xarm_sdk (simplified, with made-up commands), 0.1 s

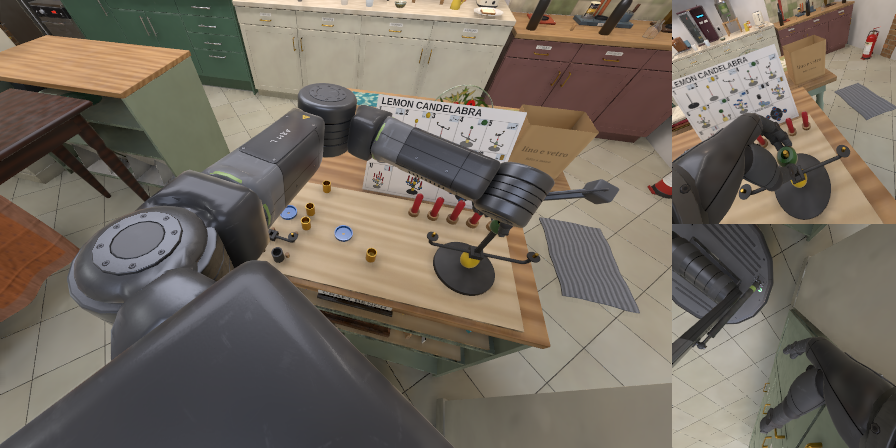R 38 -296 735, -86 -17 -48, 50 -9 -86, 96, tips 15 -12 123, 24 105 124, 6 106 125, -10 40 66, -21 39 60. L 513 18 1043, 19 -32 -93, -87 -50 0, 24, tips 15 -28 124, 24 -66 125, 7 -68 125, -10 -42 56, -22 -41 51. Base. Head 44 53. Camera 43 51 1465, 43 42 -80, 69 -72 0
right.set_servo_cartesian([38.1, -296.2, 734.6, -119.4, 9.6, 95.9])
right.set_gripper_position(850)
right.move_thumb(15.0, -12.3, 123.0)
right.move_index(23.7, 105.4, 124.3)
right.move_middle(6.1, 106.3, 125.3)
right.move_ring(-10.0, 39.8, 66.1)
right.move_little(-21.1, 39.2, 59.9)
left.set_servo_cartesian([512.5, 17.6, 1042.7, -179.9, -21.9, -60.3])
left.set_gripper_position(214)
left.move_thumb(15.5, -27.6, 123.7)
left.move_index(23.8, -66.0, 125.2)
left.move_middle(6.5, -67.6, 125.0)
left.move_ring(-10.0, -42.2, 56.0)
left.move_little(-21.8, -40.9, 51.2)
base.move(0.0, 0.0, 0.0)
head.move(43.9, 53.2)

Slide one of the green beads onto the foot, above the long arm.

right.set_servo_cartesian([38.2, -296.1, 734.6, -119.4, 9.6, 95.9])
right.move_thumb(14.9, -12.0, 123.1)
right.move_index(23.1, 105.6, 124.3)
right.move_middle(5.9, 106.3, 125.3)
right.move_ring(-10.0, 39.8, 65.9)
right.move_little(-21.6, 39.3, 60.5)
left.set_servo_cartesian([512.2, 17.1, 1012.2, -179.9, -22.0, -60.3])
left.set_gripper_position(85)
left.move_thumb(17.2, -45.9, 117.4)
left.move_index(22.3, -56.2, 122.2)
left.move_middle(6.0, -57.6, 121.9)
left.move_ring(-10.5, -41.7, 56.0)
left.move_little(-21.4, -41.0, 51.1)
